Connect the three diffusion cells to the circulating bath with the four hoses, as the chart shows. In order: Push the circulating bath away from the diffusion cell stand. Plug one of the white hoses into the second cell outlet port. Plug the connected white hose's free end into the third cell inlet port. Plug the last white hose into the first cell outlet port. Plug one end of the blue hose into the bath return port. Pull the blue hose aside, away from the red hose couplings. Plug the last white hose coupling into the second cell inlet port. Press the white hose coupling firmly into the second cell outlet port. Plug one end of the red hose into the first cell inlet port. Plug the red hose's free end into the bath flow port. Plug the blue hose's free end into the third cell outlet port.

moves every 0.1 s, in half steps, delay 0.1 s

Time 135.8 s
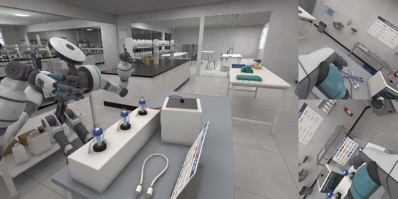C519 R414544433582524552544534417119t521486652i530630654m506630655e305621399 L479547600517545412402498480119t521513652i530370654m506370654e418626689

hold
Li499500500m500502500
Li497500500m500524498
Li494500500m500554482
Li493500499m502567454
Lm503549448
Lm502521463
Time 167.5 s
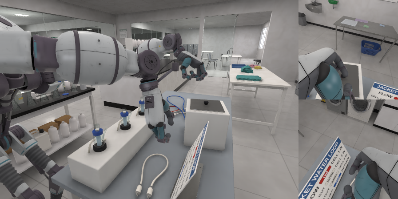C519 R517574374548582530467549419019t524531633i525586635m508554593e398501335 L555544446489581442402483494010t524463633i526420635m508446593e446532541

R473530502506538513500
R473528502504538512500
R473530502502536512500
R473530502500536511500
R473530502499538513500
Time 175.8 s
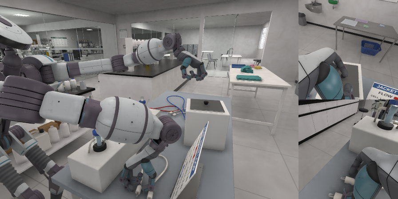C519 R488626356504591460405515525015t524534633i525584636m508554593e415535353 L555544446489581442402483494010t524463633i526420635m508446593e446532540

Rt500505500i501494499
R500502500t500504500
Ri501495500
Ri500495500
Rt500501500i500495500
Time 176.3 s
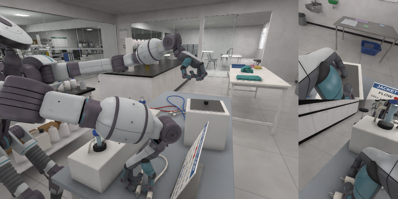C519 R488627357504591460405516525007t524538633i527578635m508554593e415535353 L555544446489581442402483494010t524463633i526420635m508446593e446532540

Rt500502500i501495500
Rt500503500i501495500
Rt500499500i500499500
Rt500503498i500497498m500500498
Rt501508496i501494496m500499496
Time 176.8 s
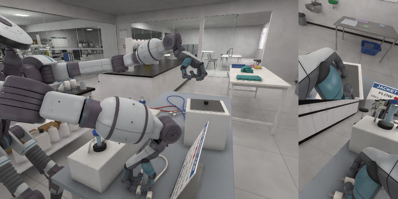C519 R488627357504591460405516525005t524538633i527573636m509554593e415535353 L555544446489581442402483494010t524463633i526420635m508446593e446532540

Rt502511495i502491495
Rt501510496m500500496
Rt501511496i502490495m500500496
Rm500500496
Rm500500496
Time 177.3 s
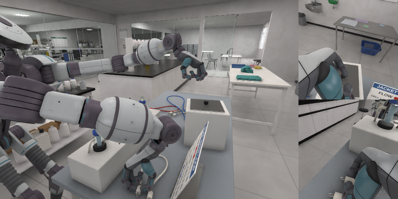C519 R488627356504591460405516525002t525541632i527572635m509554587e415535353 L555544446489581442402483494010t524463633i526420635m508446593e446532540

Rm500500496
hold
Rm500500496
hold
hold
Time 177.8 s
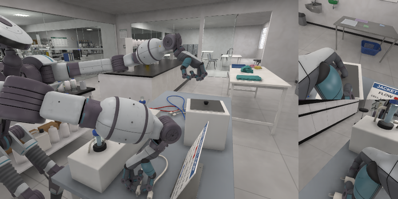C519 R489627356504591460405516525002t525541633i527572635m509554581e415535353 L555544446489581442402483494010t524463633i526420635m508446593e446532540

R501474498i502489495m500502498 L481506484503496508500
R499444497 L457512466506494517500
R497416492503500497500 L433516446507490526500
R493406486509498495500 L419520438509486532500
R491394479514498491500 L413524431512484535500
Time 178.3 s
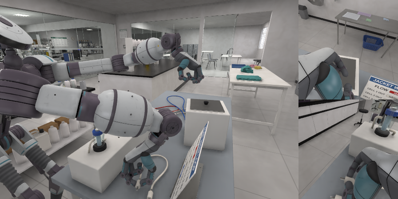C519 R488617356505592460405516525002t525541633i528572635m509556578e413529350 L547546440483581443405472489010t524463633i526420635m508446593e446531539

R489394474521496489500e452430436 L411526431514486536500
R488398465524496488500e445434433 L411526431515486534500
R487400463525496486500e442440434 L411524431517484534500
R485400462523498485500 L413526431518482535500
R485398462523498485500 L412524429517484533500
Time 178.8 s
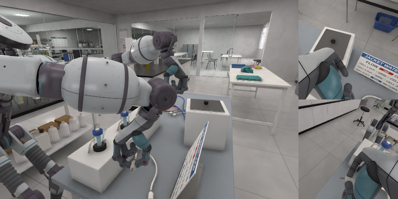C519 R486590350516596477406522525002t525541633i528572635m509556578e401511334 L524553423468579449420448471010t524463633i526420635m508446593e449528528

R486402460521496485500 L410526428520484531500
R486402460521496485500 L411528431520482531500
R487402463519496484500 L411528431520482531500e508488426
R485402462518496486500 L411530431522482530500
R482402463517496485500 L417540433523484528500e500464425
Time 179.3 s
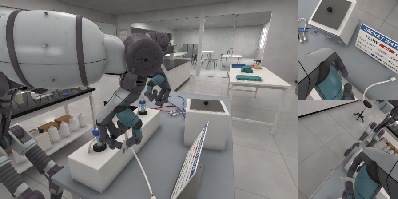C519 R483564340531595496409530527002t525541633i528572635m509556578e385502320 L500559405454576454443435450010t524463633i526420635m508446593e451526512

R479404461517496485500 L424556438521484528500e498466428
R472406463515496484500 L439574452517488522500e499498448
R463410464513496484500 L454592465512492513500
R449418467512496485500e424480457 L475598482
R434424470512496485500e418484453 L490590492
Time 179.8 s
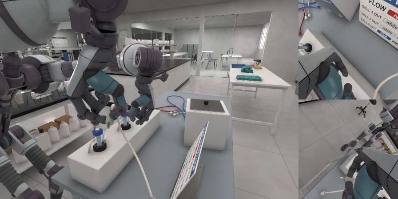C519 R476539331544589510413539529002t525541633i528572636m509556578e371495310 L482576391444573460463436433010t524463633i526420635m508446593e452525497

R418438478510496485500e405494446 L496572500
R409448492508494484500e399502445 L498548499
R402458509508494486500e399508450 L498524499
R401468523507494488500e404514456
R402476535506494490500e414530457
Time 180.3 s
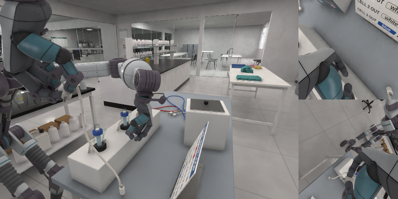C519 R456523328555581519418549529002t525541633i528572636m509556578e346494297 L480592390444573461464436432010t524463633i526420635m508446593e453533497

R404482542504492489500e427544461
R407484545503492488500t502511496i501489494e437556462
R406486547502492490500e438542471
R406486549501492492500e444534478
R407488551499490491500e452536481
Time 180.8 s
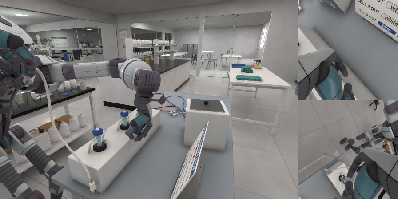C519 R429516340564573525423559525002t525541633i528572636m509556578e323505286 L481592390444573460464436432010t524463633i526420635m508446593e453533497

R413496558497490490500e458530486
R420504565497490492500e470528488
R436518576496488494500e484522492
R453534582494488493500
R474548589494488493500 L502502501
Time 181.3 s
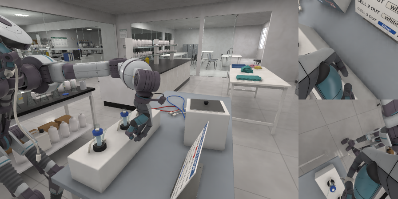C519 R410516355568568527427566518002t525541633i528572636m509556578e315511283 L480592390444573460464436432010t524463633i526420635m508446593e453533497

R491556589491488494500
R504564588491486496500
R509564587489486496500e554482510
R509566585489486496500e562476518
R509564585487486495500e571474522
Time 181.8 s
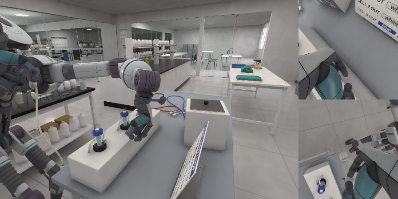C519 R407532380570566529431572502002t525541633i528572636m509556578e327508286 L481592390444573461464436432010t524463633i526420635m508446593e453533497

R509564585487484495500e583476529
R509562585486484497500e591472536
R509564585484484498500e600468546
R512566584484484498500e607468557
R513566582484482498500
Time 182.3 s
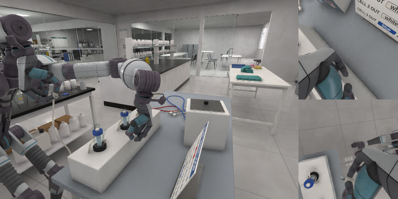C519 R409547400568567529434574485002t525541633i528572636m509556578e346502293 L481592390444573461464436432010t524463633i526420635m508446593e453533497

R513570576481482499500
R518576569481482499500
R523580563481482499500e605498578
R526584555480482501500e597502577
R526586549480480501500e590510578
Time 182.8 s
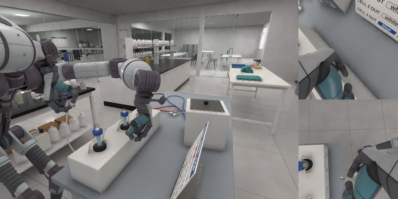C519 R414568421564572527440569460002t525541633i528572636m509556578e380498316 L481592390444573461464436432010t524463633i526420635m508446593e453533497

R528588543478480500500e587520579
R530590540478480502500e582526580
R533592537478480502500e576530579
R534592535478480502500e570534579
R535592531477478504500e564536579
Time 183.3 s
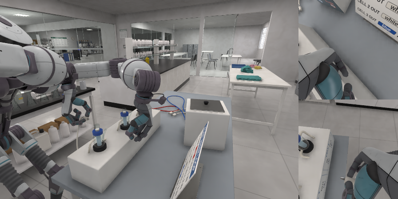C519 R421590431559577524447559439002t525541633i528572636m509556578e397503333 L481592390444573461464436432010t524463633i526420635m508446593e453533497

R540590524479478505500e553536573
R541584510481482503500
R541574499484486502500
R534556490
R526536489
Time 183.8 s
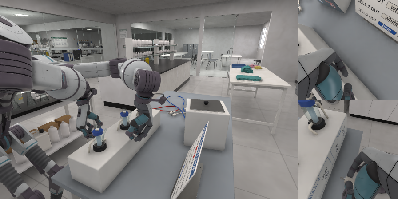C519 R431615436552583519458544420002t525541633i528572636m509556578e411514350 L481592390444573461464436432010t524463633i526420635m508446593e453533497

R513518490
hold
hold
hold
hold
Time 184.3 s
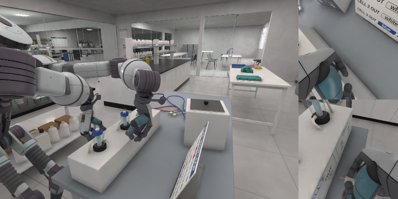C519 R434618434552583519458544420002t525541633i528572636m509556578e411516349 L481592390444573461464436432010t524463633i526420635m508446593e453533497

hold
hold
L500502500
hold
hold
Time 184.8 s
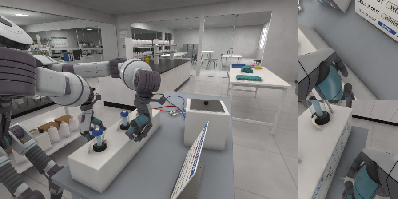C519 R434618434552583519458544420002t525541633i528572636m509556578e411516349 L481592390444573460464436432010t524463633i526420635m508446593e453533497

hold
hold
hold
hold
hold
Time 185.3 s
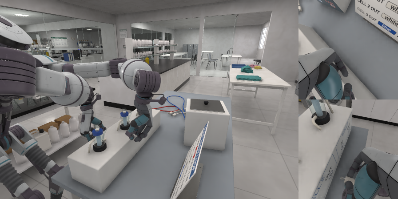C519 R434618434552583519458544420002t525541633i528572636m509556578e411516349 L481593390444573460464436432010t524463633i526420635m508446593e453533497

hold
hold
hold
hold
hold
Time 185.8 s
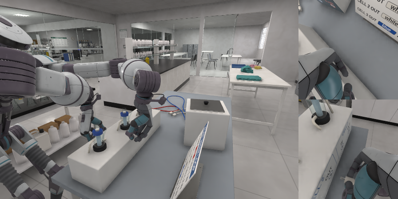C519 R434618434552583519458544420002t525541633i528572636m509556578e411516349 L481592390444573460464436432010t524463633i526420635m508446593e453533497

hold
hold
hold
hold
hold
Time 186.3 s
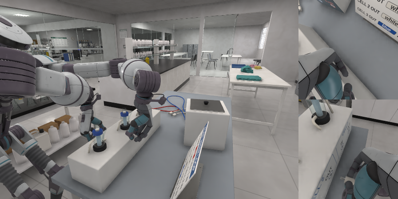C519 R434618434552583519458544420002t525541633i528572636m509556578e411516349 L481592390444573460464436432010t524463633i526420635m508446593e453533497

hold
hold
hold
hold
hold
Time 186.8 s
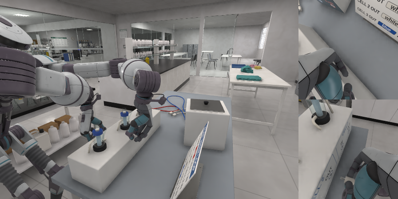C519 R434618434552583519458544420002t525541633i528572636m509556578e411516349 L481592390444573460464436432010t524463633i526420635m508446593e453533497

hold
hold
hold
hold
hold
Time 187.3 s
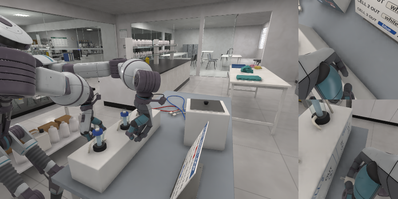C519 R434618434552583519458544420002t525541633i528572636m509556578e411516349 L481592390444573460464436432010t524463633i526420635m508446593e453533497

hold
hold
hold
hold
hold
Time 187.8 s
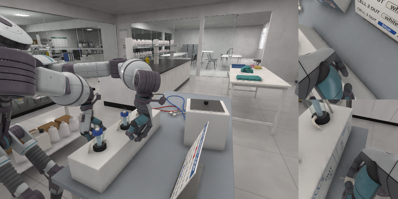C519 R434618434552583519458544420002t525541633i528572636m509556578e411516349 L481592390444573460464436432010t524463633i526420635m508446593e453533497

hold
hold
hold
Rt503510496
hold
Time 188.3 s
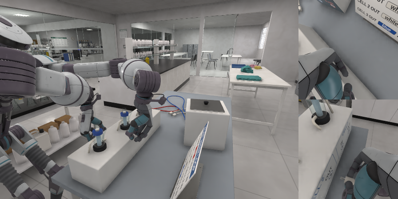C519 R434618434552583519458544420002t525541633i528572636m509556578e411516349 L481592390444573460464436432010t524463633i526420635m508446593e453533497

hold
hold
hold
hold
hold
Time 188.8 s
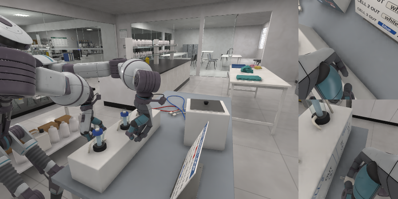C519 R434618434552583519458544420002t526541633i528572635m509556578e411516349 L481592390444573460464436432010t524463633i526420635m508446593e453533497

hold
hold
hold
hold
hold
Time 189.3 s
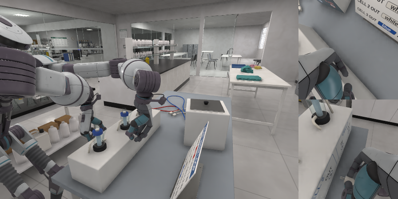C519 R434618434552583519458544420002t526541633i528572635m509556578e411516349 L481592390444573460464436432010t524463633i526420635m508446593e453533497

hold
hold
hold
hold
hold
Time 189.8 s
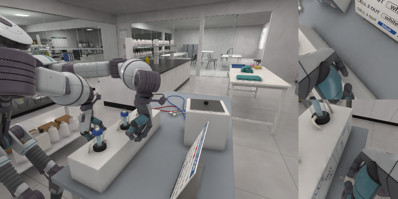C519 R434618434552583519458544420002t526541633i528572635m509556578e411516349 L481592390444573460464436432010t524463633i526420635m508446593e453533497

hold
hold
hold
hold
hold
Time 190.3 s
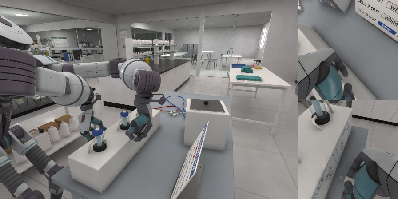C519 R434618434552583519458544420002t526541633i528572635m509556578e411516349 L481592390444573460464436432010t524463633i526420635m508446593e453533497

hold
hold
hold
hold
hold
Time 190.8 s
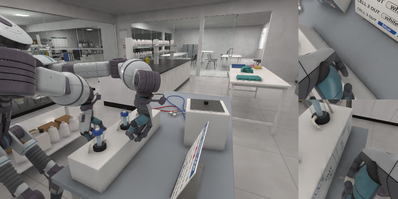C519 R434618434552583519458544420002t526541633i528572635m509556578e411516349 L481592390444573460464436432010t524463633i526420635m508446593e453533497

hold
hold
hold
hold
hold
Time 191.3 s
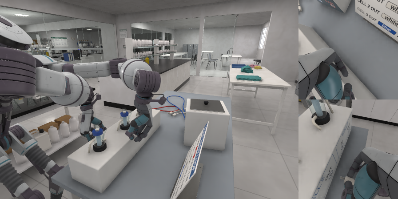C519 R434618434552583519458544420002t526541633i528572635m509556578e411516349 L481592390444573460464436432010t524463633i526420635m508446593e453533497

hold
hold
hold
hold
hold
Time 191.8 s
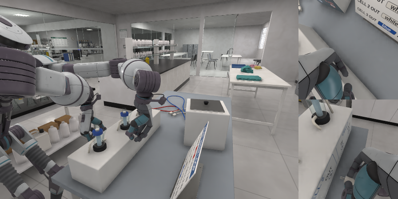C519 R434618434552583519458544420002t526541633i528572635m509556578e411516349 L481592390444573460464436432010t524463633i526420635m508446593e453533497

hold
hold
hold
hold
hold
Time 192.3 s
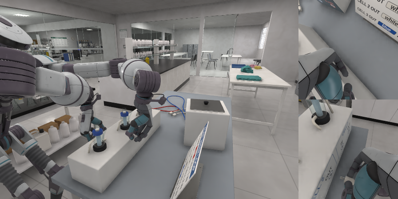C519 R434618434552583519458544420002t526541633i528572635m509556578e411516349 L481592390444573460464436432010t524463633i526420635m508446593e453533497

hold
hold
hold
hold
hold
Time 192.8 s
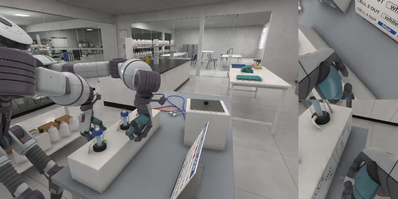C519 R434618434552583519458544420002t526541633i528572635m509556578e411516349 L481592390444573460464436432010t524463633i526420635m508446593e453533497

Rt501510496i502488493
hold
hold
hold
hold
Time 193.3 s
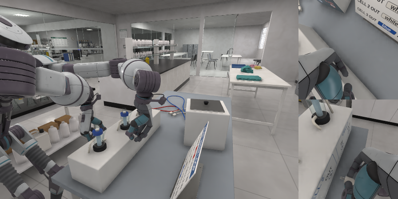C519 R434618434552583519458544420002t526541633i528572635m509556578e411516349 L481592390444573460464436432010t524463633i526420635m508446593e453533497

hold
hold
hold
hold
hold
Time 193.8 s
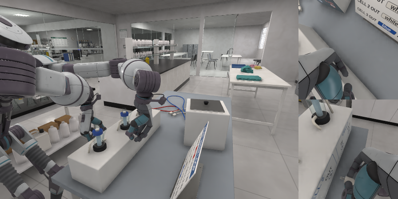C519 R434618434552583519458544420002t526541633i528572635m509556578e411516349 L481592390444573460464436432010t524463633i526420635m508446593e453533497

hold
hold
hold
hold
hold
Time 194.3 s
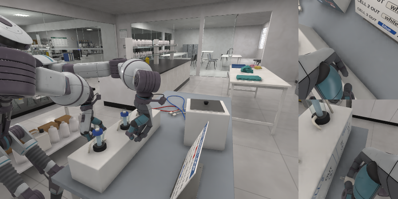C519 R434618434552583519458544420002t526541633i528572635m509556578e411516349 L481592390444573460464436432010t524463633i526420635m508446593e453533497

hold
hold
hold
hold
hold
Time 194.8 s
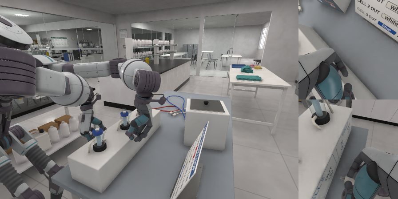C519 R434618434552583519458544420002t526541633i528572635m509556578e411516349 L481592390444573460464436432010t524463633i526420635m508446593e453533497

hold
R512502496 L499514502
R523502492501502503500 L499528504
R526502489501504503500 L498538506
R523502490501504503500 L496536505
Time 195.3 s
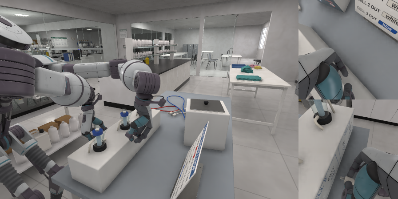C519 R437619433552584518457544421002t526541633i528572635m509556578e410517348 L480596390444573461464436432010t524463633i526420635m508446593e453536498

R518500492 L496538505
R511500494 L496534505
R508500497 L493526506
R508500497e499494502 L491518507
R508500497 L489512506499498502500
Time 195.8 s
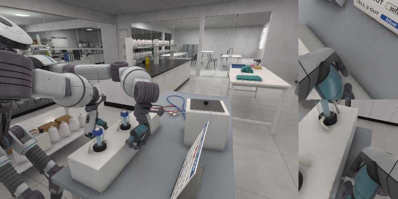C519 R441619431551584518456544422002t525541633i527572635m509556578e410517347 L479605392444573461464436432010t524463633i526420635m508446593e453540500

R510498495 L490506505
L495504502
L500500500
R508502497
hold
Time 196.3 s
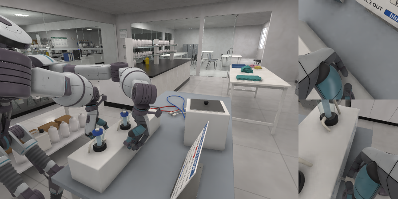C519 R441619431551584518456544422002t524541633i527572635m509556578e409516347 L477606393444572460465435432010t524463633i526420635m508446593e453540501

hold
hold
L503502499
hold
hold
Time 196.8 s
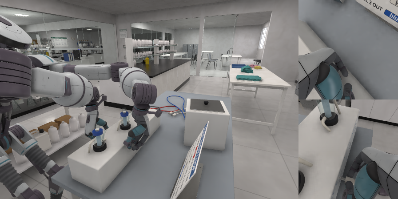C519 R441619431552584518456544422002t524541633i527572635m509556578e409516347 L477605393444572460465435432010t524463633i526420635m508446593e453540501

L503502499
hold
hold
hold
hold
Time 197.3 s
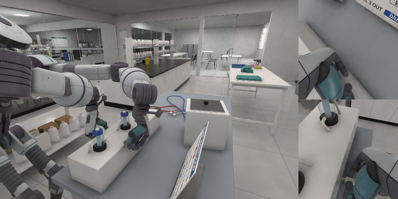C519 R441619431552584518456544422002t524541633i527572635m509556578e409516347 L477606393444572460465435432010t524463633i526420635m508446593e453540501

hold
hold
hold
hold
hold
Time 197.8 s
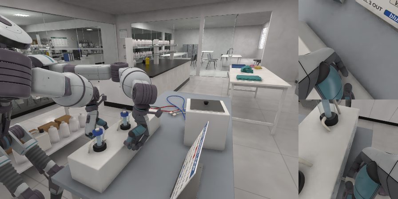C519 R441619431552584518456544422002t524541633i527572635m509556578e409516347 L477606393444572460465435432010t524463633i526420635m508446593e453540501

hold
hold
R503502499
R497502501
R494502504
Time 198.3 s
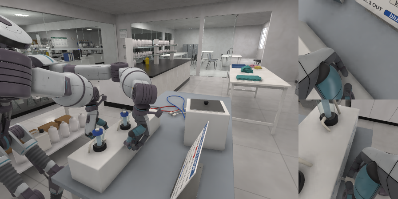C519 R441619431552584518456544422002t525541633i527572635m509556578e410516347 L477606393444572460465435432010t524463633i526420635m508446593e453540501

R492500503
R496496500
R503494499
R508496497
R508498497
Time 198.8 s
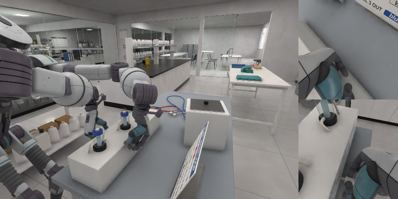C519 R441618431552584518456544422002t525541633i527572635m509556578e409516347 L477606393444572460465435432010t524463633i526420635m508446593e453540501

R508500497
R506500496
R508500497
R508500497
hold
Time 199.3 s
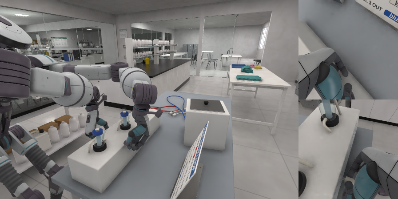C519 R442618430551584518456544422002t525541633i527572635m509556578e409516346 L477606393444572460465435432010t524463633i526420635m508446593e453540501

hold
hold
hold
hold
hold
